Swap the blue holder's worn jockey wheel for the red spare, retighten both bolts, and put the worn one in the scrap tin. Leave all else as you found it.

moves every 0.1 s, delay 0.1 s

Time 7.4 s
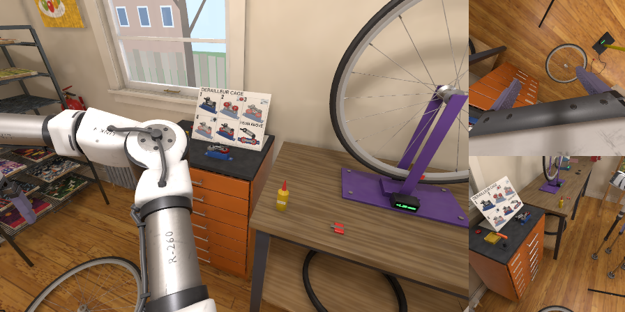C532 R382591322501600500412501452110e470548325 E472533

hold
E509506
E532520
E566541
E601562
E628579
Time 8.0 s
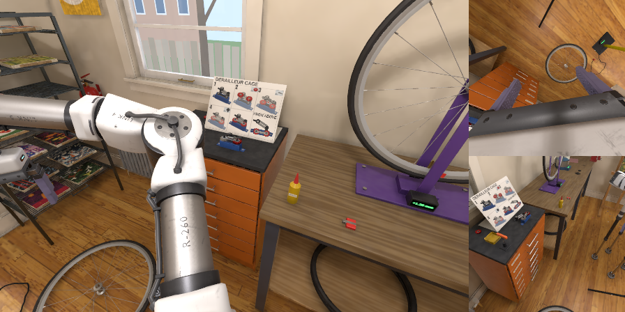C536 R391590333501600500408501461110e480547328 E477536

E642588
E642589
E627579
E598561
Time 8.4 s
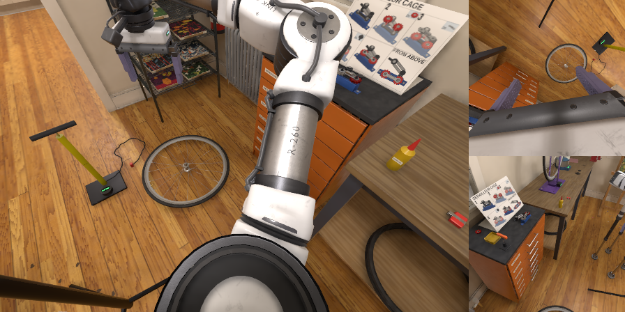C558 R472583381501600499403501522110e540540325 E513558

E560538
hold
hold
hold
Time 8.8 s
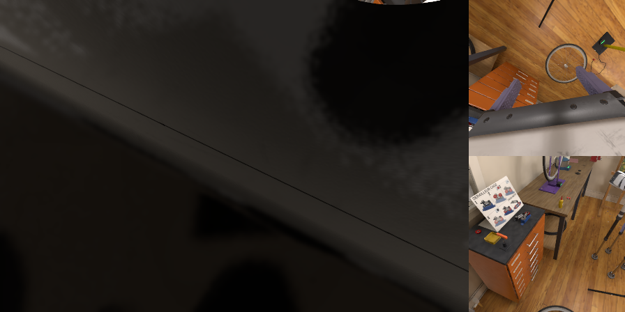C568 R511581386500600499412501547110e562537314 E528568

hold
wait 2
E498498
E482482
E452454
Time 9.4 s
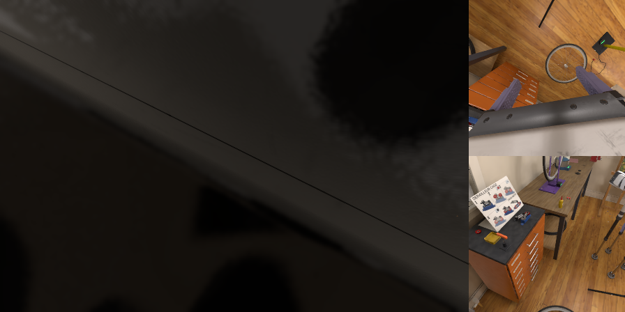C567 R511581386500600499412501547110e562537314 E528567

E418421
E393397
E385390
E397402
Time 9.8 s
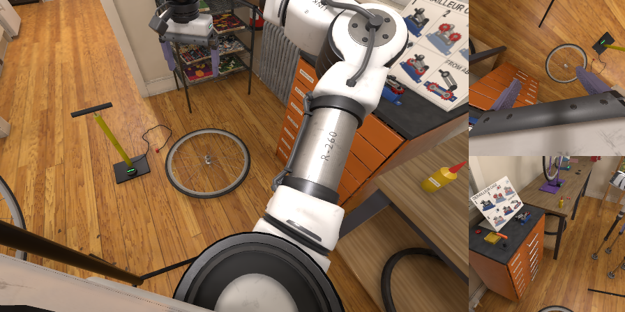C550 R464586378501600499401501517110e535542325 E510550

E428432
hold
hold
hold
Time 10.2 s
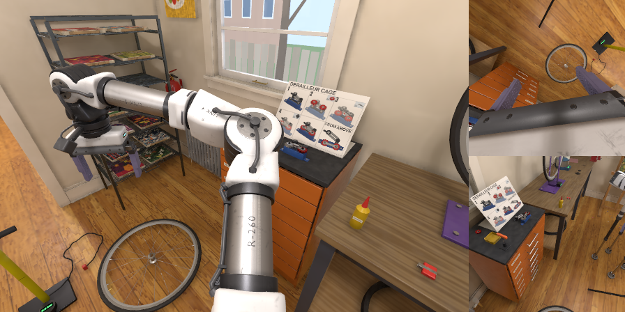C533 R422591358501600500401501486110e505547329 E492533

hold
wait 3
B504499499
B514497496
B527494493
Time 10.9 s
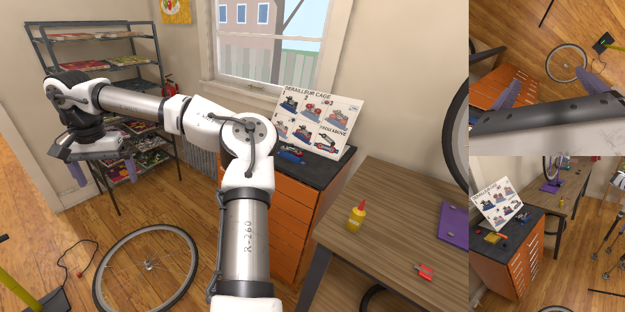C533 R421591357501600500401501486110e505548330 E492533

B539491489
B550489486
B558487484
B563486483
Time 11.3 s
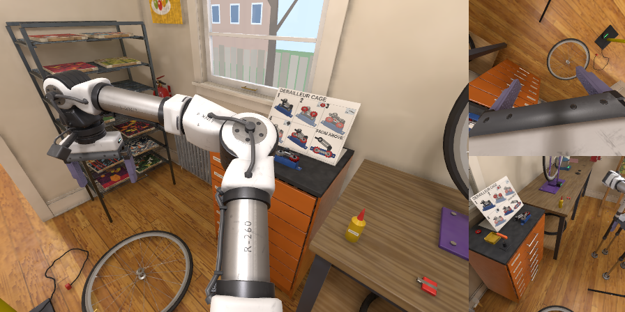C533 R421591357501600500401501486110e506548333 E492533

B566485482
B566485482
B563486483
B557487484
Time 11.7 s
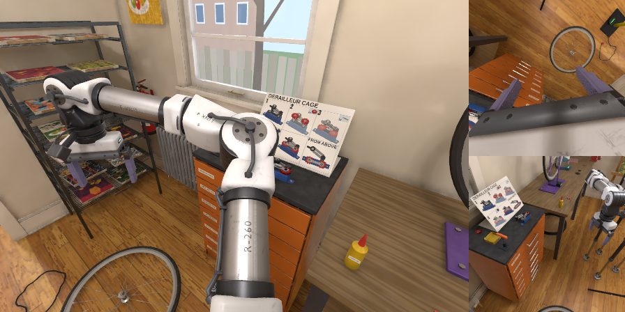C533 R421591357501600500401501486110e505548329 E492533

B549489486
B539491489
B527494492
B514497496
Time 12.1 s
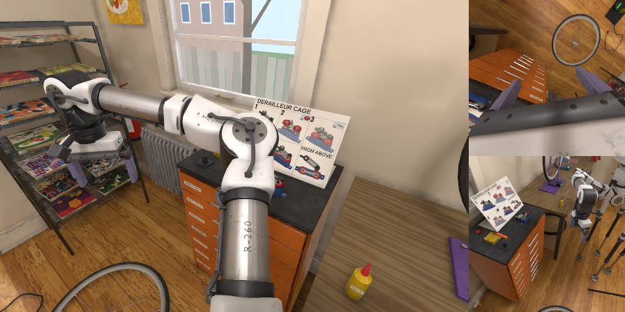C533 R421591357501600499401501486110e505547329 E492533

hold
B501500500
hold
B503499499
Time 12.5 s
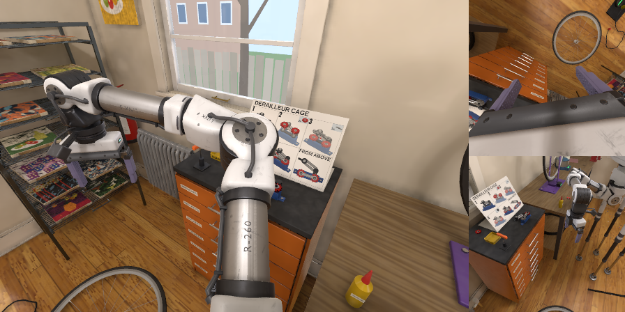C533 R421591357501600500401501486110e505548330 E492533

B504499499
B506499499
B506499498
B507499498
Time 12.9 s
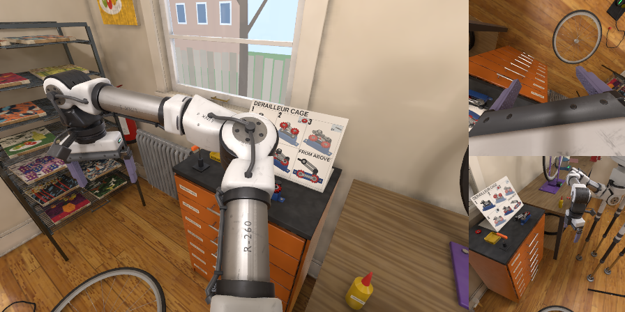C533 R421591357501600500401501486110e505548330 E492533

B508498498
B508498498
B509498498
B509498497
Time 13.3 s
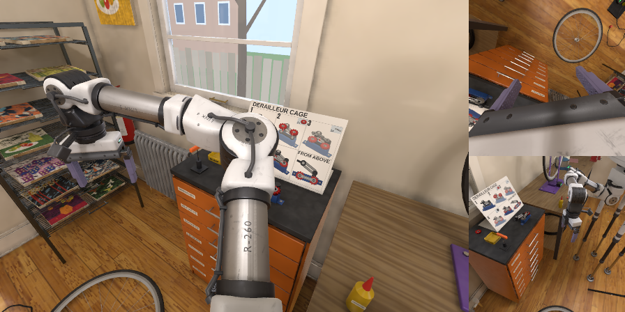C533 R421591357501600500401501486110e505548330 E492533

B510498497
B510498497
B510498497
B511498497
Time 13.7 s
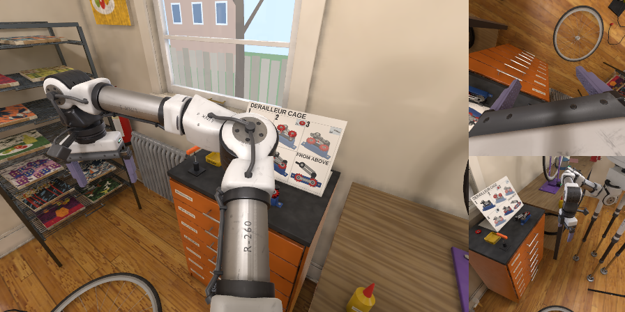C533 R421591357501600500401501486110e505548330 E492533

B511498497
B511497497
B511497497
B511497497
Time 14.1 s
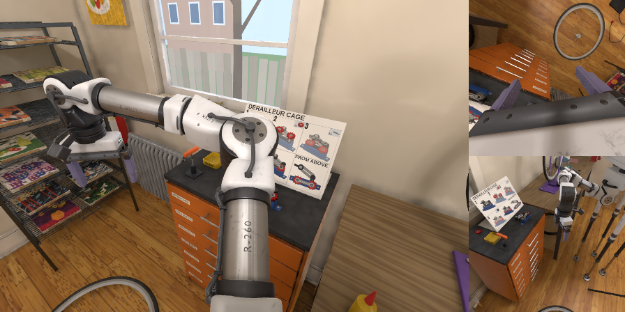C533 R421591357501600500401501486110e505548329 E492533

B511498497
B511498497
B511498497
B510498497
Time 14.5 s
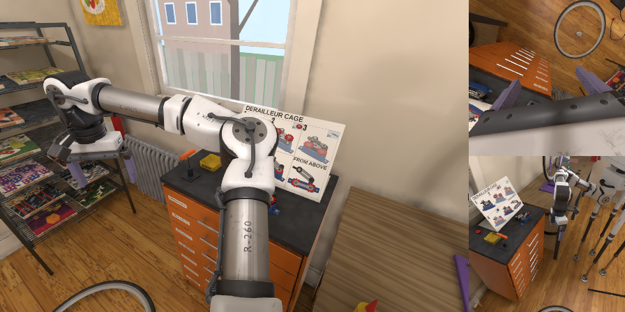C533 R421591357501600500401501486110e505548329 E492533

B509498498
B509498498
B509498498
B508498497
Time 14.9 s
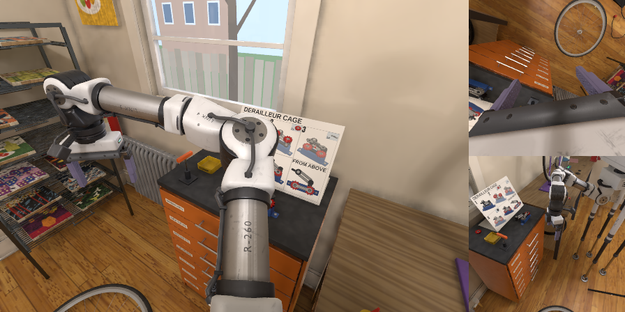C533 R421591357501600500401501486110e505548330 E492533

B507499498
B506499498
B505499499
B504499499
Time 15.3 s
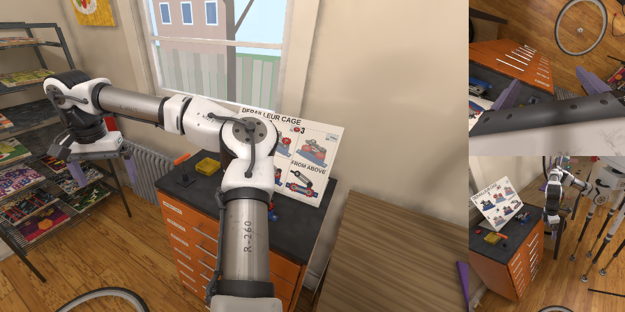C533 R421591357501600500401501486110e505548330 E492533

B504499499
hold
B502500500
hold
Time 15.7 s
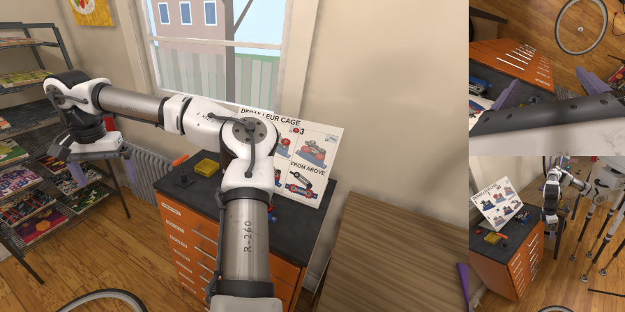C533 R421591357501600500401501486110e505548329 E492533

hold
hold
hold
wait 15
B503498500
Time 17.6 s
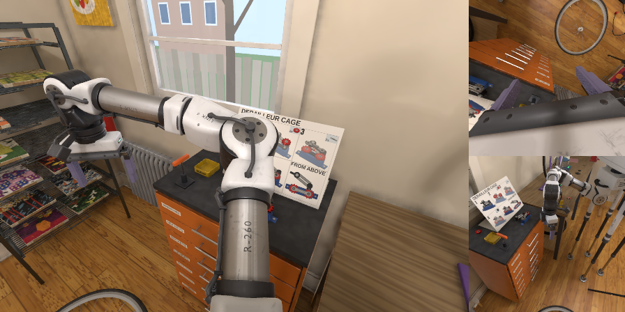C533 R421591357501600500401501486110e505548330 E492533

B510493500
B517488500
B517488500
B511493500
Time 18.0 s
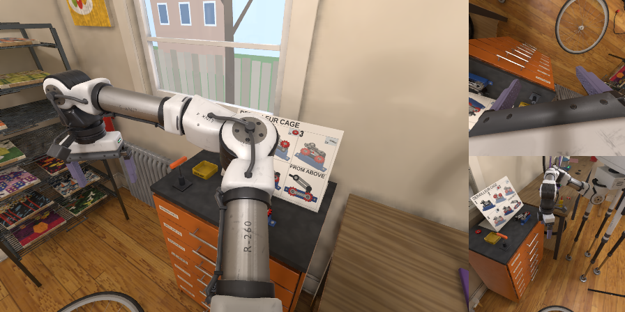C533 R421591357501600499401501486110e505547329 E492533

B513497500
B522498500
B530497499
B525497499
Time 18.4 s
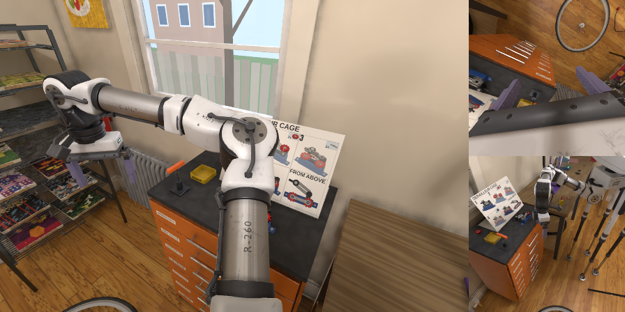C533 R421591357501600500401501486110e505548330 E492533

hold
hold
hold
hold
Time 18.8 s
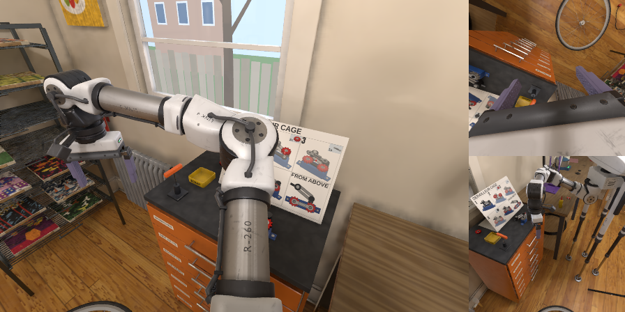C533 R421591357501600500401501486110e505548330 E492533

hold
hold
hold
hold
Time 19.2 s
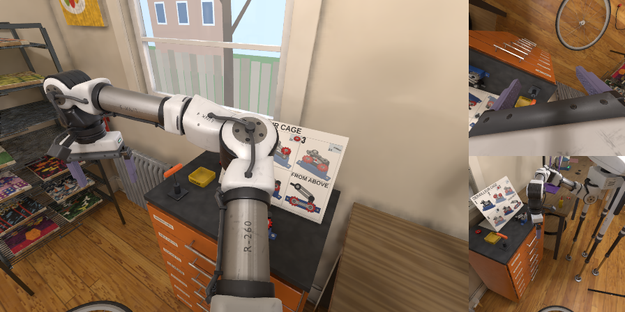C533 R421591357501600500401501486110e505548330 E492533

hold
R502501504500508500460
R504502509500518500460
R506505515500531500460
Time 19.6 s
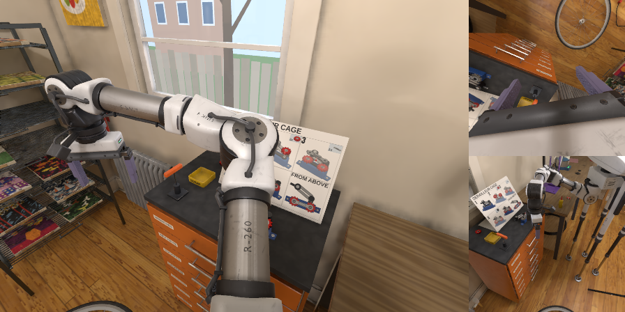C533 R421591358501600500400501493110e505547329 E492533

R507507519500540500500e501507503
R509507522500545500460e502509504
R509507523500546500460
R510507524500547500471
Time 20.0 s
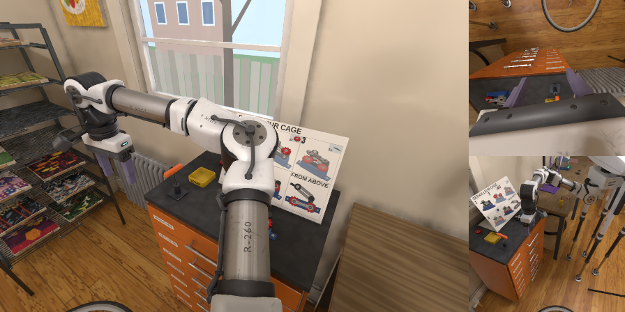C533 R425595367501600499416501555070e505549330 E492533

R509507523501547500500
R509507523501548500500
R509508523500548500500
R510508523500548500500e498507503
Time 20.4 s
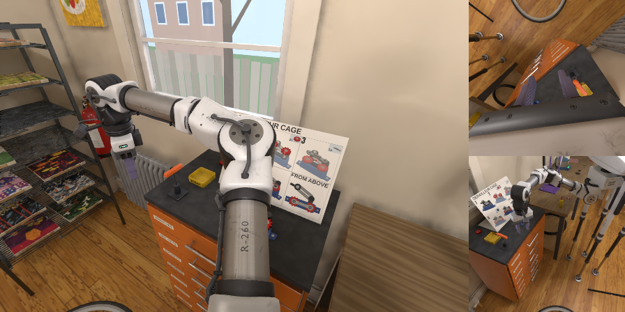C533 R429598377501600499470501595045e505549330 E492533

R509507523500547500500e497510504
R509507523501547500500e497508503
R510507523501547500500e495503502
R509507523500548500500
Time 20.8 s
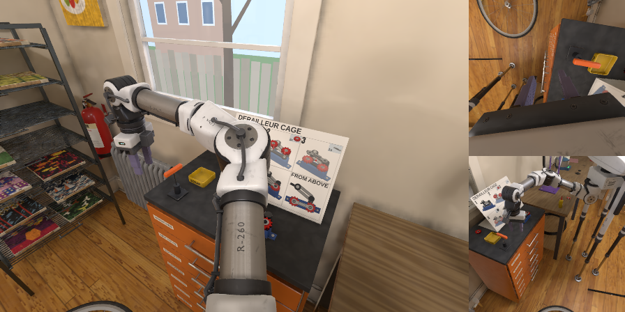C533 R432600385501600500528500596045e503552331 E492533

R509507523500548500500
R509508523500547500500
R509508523501547500500
R509508523501548500500
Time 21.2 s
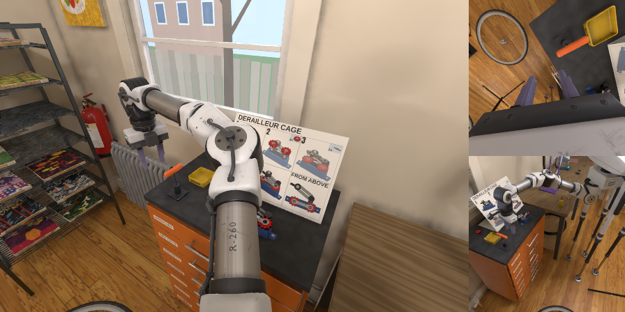C533 R436603395500600499582500558045e500553332 E492533

R509507523500548500500
R509507521500547501500
R508507519500547500500
R507507516500544500500
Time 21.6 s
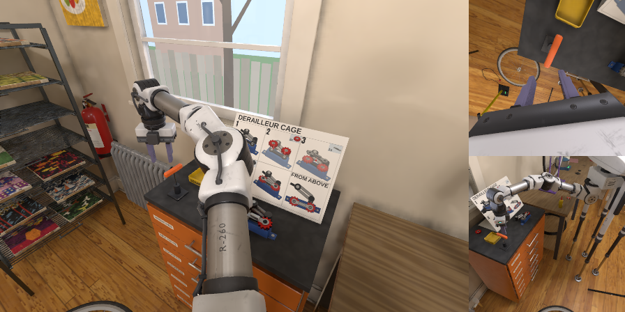C533 R439606404500600499600500493045e495556333 E492533

R505507514500540500500
R506509514501529500500
R505510513501518500500
R504511509500508500500
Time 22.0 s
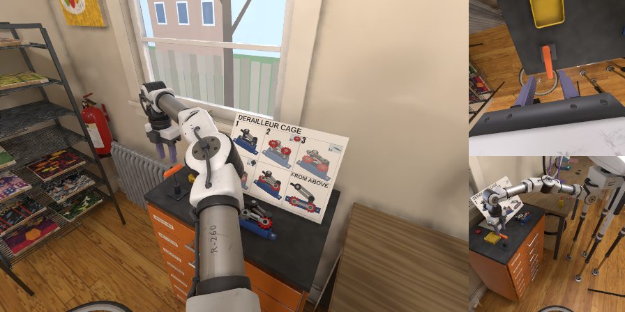C533 R442610410500600500583500445045e490560334 E492533

R502509505
R501505502
hold
R500500500
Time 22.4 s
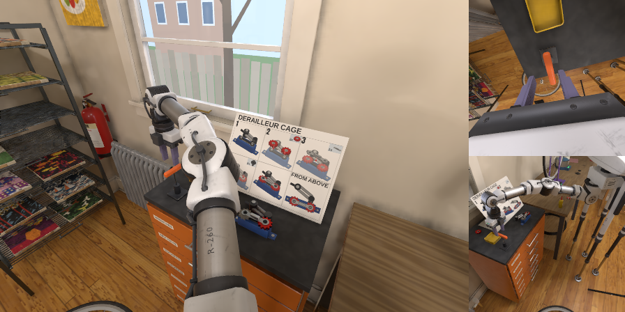C533 R442613411500600500582500443045e489561334 E492533

hold
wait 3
R502509499500500500491
R504518498
R505525498499500500500
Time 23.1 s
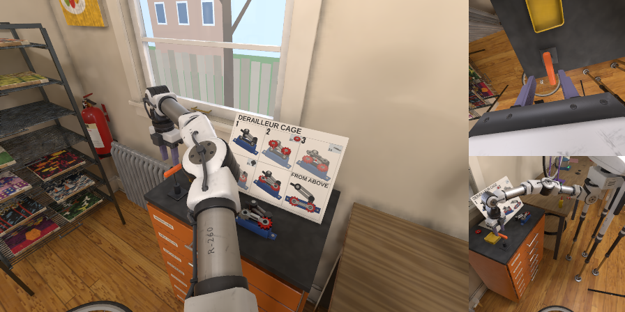C533 R443613411500600500582500443045e490562335 E492533

R503526499
R502526500
R501524500
R500518499
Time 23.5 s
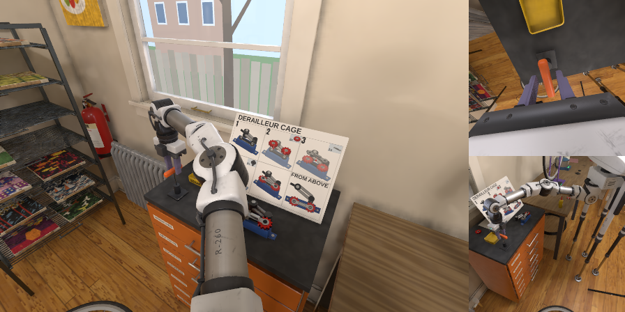C533 R444624411500600499582500443036e494565336 E492533

R500511500
R500505500
hold
hold
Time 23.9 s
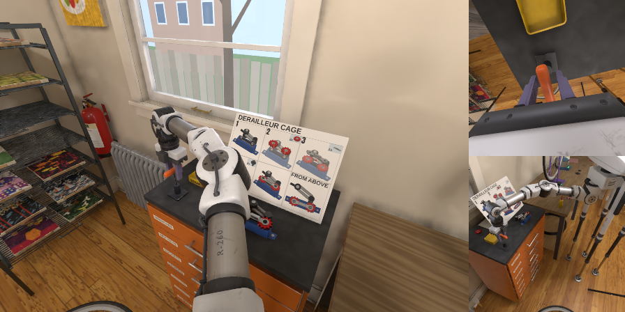C533 R444629411500600499582500443036e494568336 E492533

R501500500500500500464
hold
hold
hold
hold
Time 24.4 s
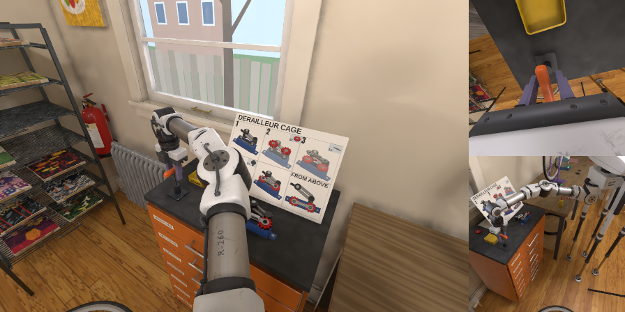C533 R444629411499600499582500443028e495568336 E492533

hold
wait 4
R500489500
R500477500
R501465500
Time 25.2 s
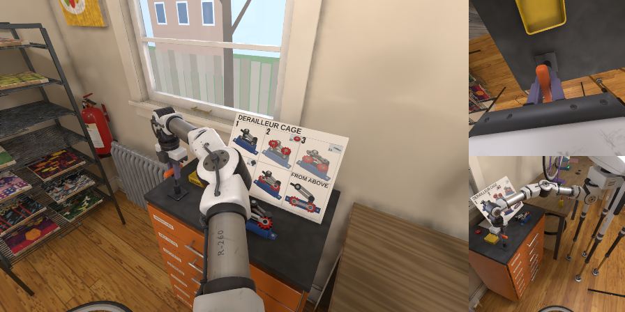C533 R445627411500600499582500443015e494566336 E492533

R504461498
R514467492500502500500
R525478485500505500500
R538489479500509500500e553475488
